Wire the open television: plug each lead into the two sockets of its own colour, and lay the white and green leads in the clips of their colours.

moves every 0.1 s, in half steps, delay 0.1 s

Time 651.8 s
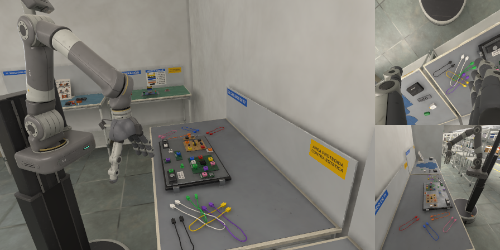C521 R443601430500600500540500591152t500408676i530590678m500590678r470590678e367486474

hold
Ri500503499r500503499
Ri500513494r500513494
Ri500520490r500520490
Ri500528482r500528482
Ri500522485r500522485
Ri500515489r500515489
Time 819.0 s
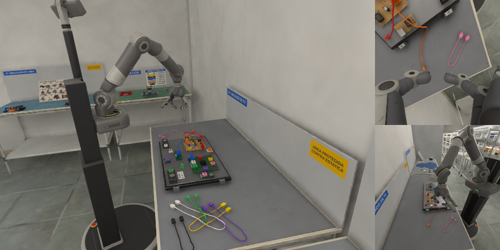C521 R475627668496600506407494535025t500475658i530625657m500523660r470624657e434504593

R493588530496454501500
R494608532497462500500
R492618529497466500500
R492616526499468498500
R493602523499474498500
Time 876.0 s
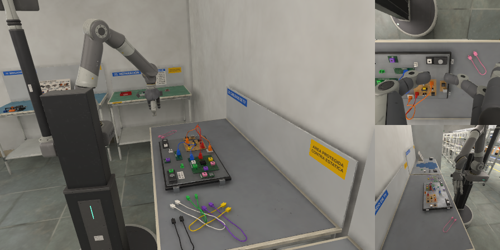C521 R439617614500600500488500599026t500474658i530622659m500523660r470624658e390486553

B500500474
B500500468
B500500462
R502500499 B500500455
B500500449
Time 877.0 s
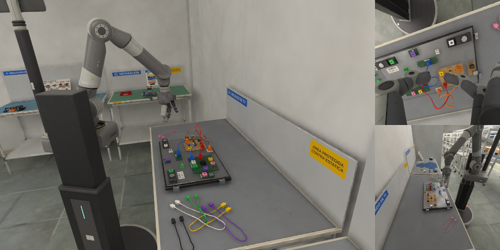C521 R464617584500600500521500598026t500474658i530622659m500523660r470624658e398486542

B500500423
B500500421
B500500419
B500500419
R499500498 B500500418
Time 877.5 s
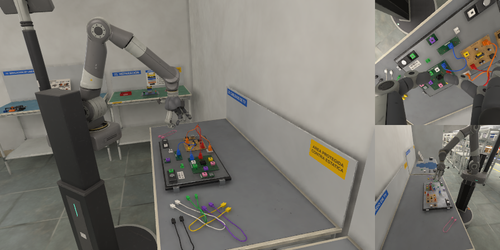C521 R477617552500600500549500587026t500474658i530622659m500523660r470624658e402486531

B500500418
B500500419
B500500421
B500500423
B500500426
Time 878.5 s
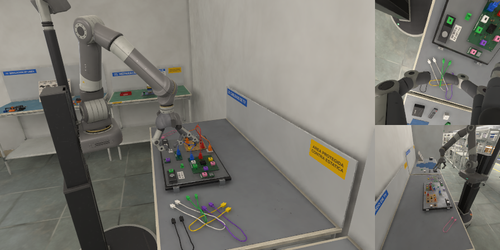C521 R473617484500600500589500546026t500474658i530622659m500523660r470624658e399486509

B500500454
B500500461
B500500468
B500500474
B500500481
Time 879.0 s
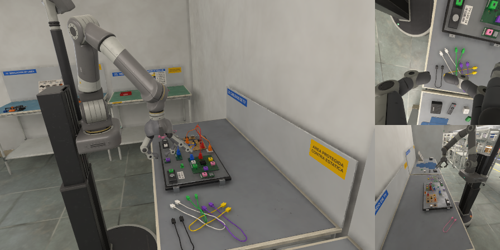C521 R465617467500600500595500530026t500474658i530622659m500523660r470624658e396486503

R501500502 B500500488
hold
hold
hold
R519526506500502500500 B500500500
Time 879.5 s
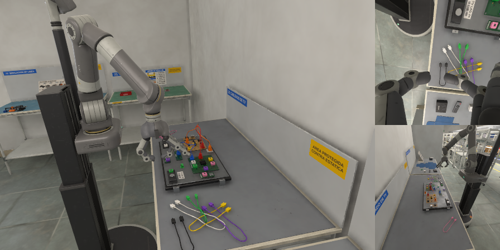C521 R463617463500600500596500526026t500474658i530622659m500523660r470624658e395486502

R540556510500502497500
R557576512500504497500
R564584514500504497500
R566588520499504496500
R567592519499504496500
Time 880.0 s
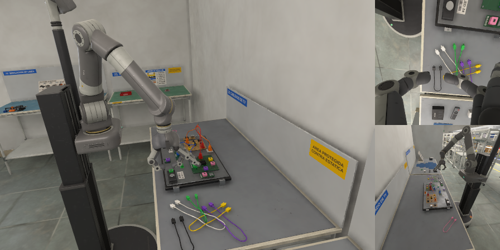C521 R474632466501600501597499524026t500474658i530622659m500523660r470624658e407494490

R569592518501504494500
R569592518501504494500
R566592518498504494500
R562588516498504494500
R550576513499504496500
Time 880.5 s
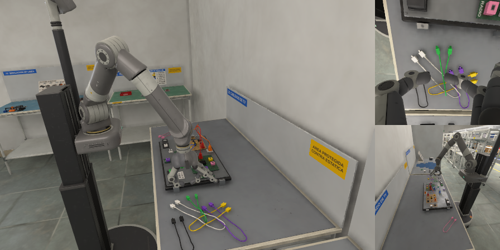C521 R492658471503600501598496520026t500474658i530622659m500523660r470624658e430511481

R536562508
R521542504499502496500
R510524503
R503510500
hold
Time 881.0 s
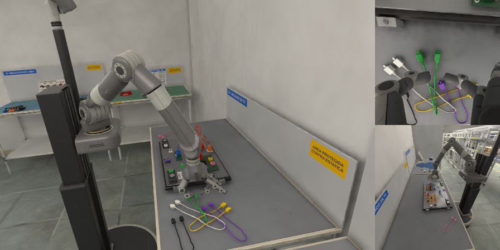C521 R501673473506600501598494517026t500474658i530622659m500523660r470624658e442522480

hold
hold
R500508500
R500520500
R500526500
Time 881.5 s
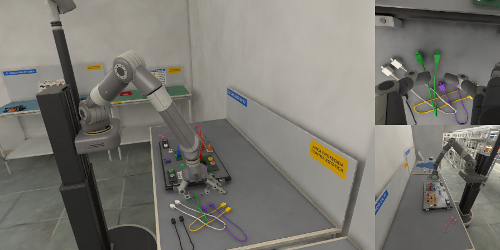C521 R501675473506600501598494517026t500474658i530622659m500523660r470624658e442523480

R500526500
R500524500
R500520500
R500510500
hold
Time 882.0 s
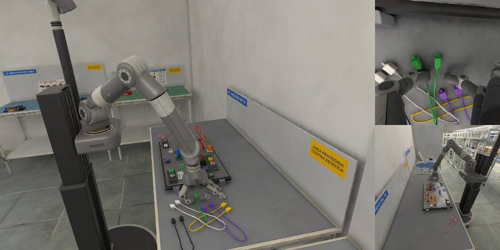C521 R501681473506600501598494517026t500474658i530622659m500523660r470624658e445528479

Rt500501500
hold
Rt500504500i500502498m500496500
Rt500505500m500495500
Rm500495500
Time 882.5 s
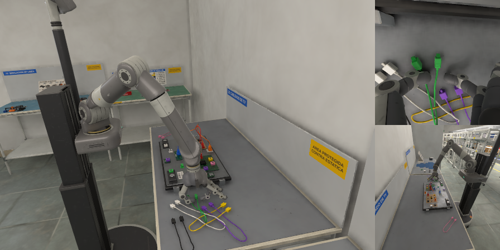C521 R501681473506600501598494517022t500476658i530622660m500522660r470624658e446528479

Rt500504500i500503497m500495500
Rt500503500m500495500
Rt500503500m500495500
Rt500503500m500495500
Rt500504500m500495500
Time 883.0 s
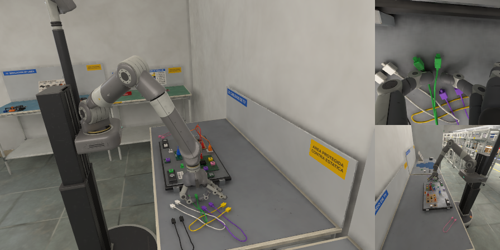C521 R501681473506600501598494517010t500481658i530621660m500514660r470624658e446528479

Rt500504500m500495500
Rt500504500m500495500
Rt500504500m500495500
Rt500504500m500495500
Rt500505500m500495500
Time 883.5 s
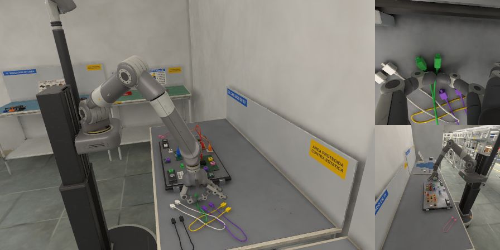C521 R501681473506600501598494517000t500486658i530621660m500507660r470624658e446528479

Rt500505499
Rt500502498m500497498
Rt500505496i500502498m500492495r500498501
R500502500t500507495i500497502m500489493r500494505
Rt500508495i500494505m500488493r500491507
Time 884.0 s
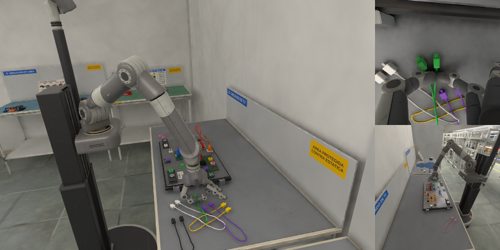C521 R501681473506600501598494517000t500486659i530620661m500507661r470622660e446528479

Ri500493506r500492506
R500498500i500495504r500495504
R500490500500502500500i500495503r500498501
R507482502500506500500e490490497
R518478507500512500500i500496502r500500499e496492505
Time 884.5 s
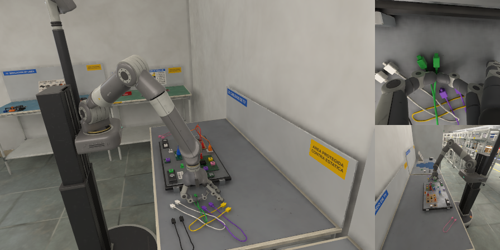C521 R501680473506600501599494516000t500487659i530609669m500507661r470607671e445527480

R533480510500522500500i500494503r500502499e510496520
R549488518500534500500i500493504e526504531
R556498521500538500500i500493504e534514535
R552510519500536500500i500493503e535524533
R541518514500528500500e532528526
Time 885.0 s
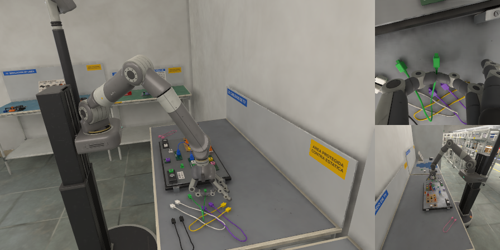C521 R513677477506600499599494489000t500487659i530601674m500507661r470607671e449528485

R523520507500516500500i500496502
R510518503499508498500i500497501
R503512500
R500508500500500500500
hold
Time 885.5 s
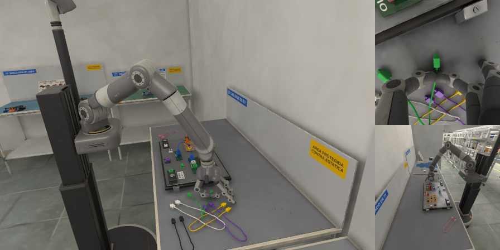C521 R518681478507600498597493477000t500487659i530597675m500507661r470607671e455533489

hold
hold
Rt500505496i500502500m500492494r500503498
Rt500497498i500508496m500503497r500510493
Rt500490499i500517490m500514499r500509493
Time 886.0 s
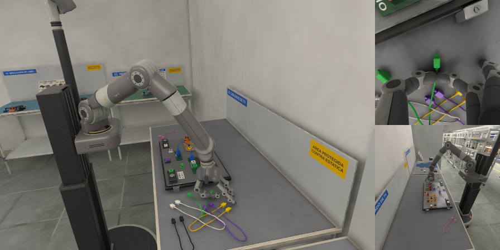C521 R518681478507600498597492477000t500486659i530598675m500507661r470608670e454533489

R500504500t500488500i500524484m500516500r500514488
Ri500522485m500514501r500512490
Rr500512490
Rt500498500i500505496m500502500
Rr500504497
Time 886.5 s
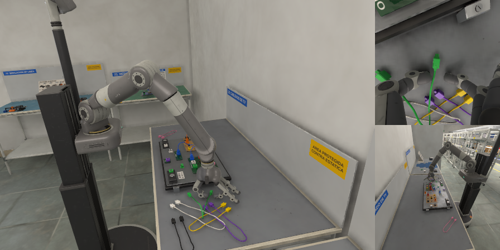C521 R518681478506600498597494477025t500475658i530625657m500523660r470623659e455533489

hold
hold
hold
R500486503
R500474510500504500500
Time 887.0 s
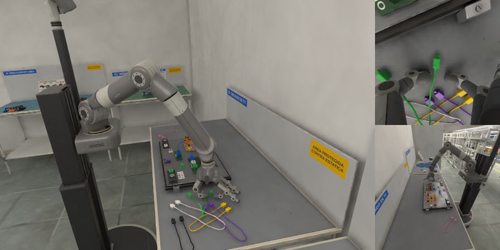C521 R517681478506600498597494477025t500475658i530625657m500523660r470624657e455533489

R500478517500506500500
R503488523500508500500
R505494526500510500500
R504496525500508500500
R501508514500504500500
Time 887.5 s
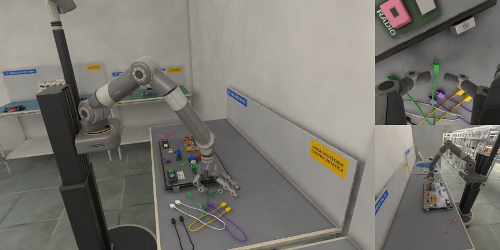C521 R518677484506600498595494470025t500475658i530625657m500523660r470625657e455529493

R500520503
R502524499
R500520500
hold
hold
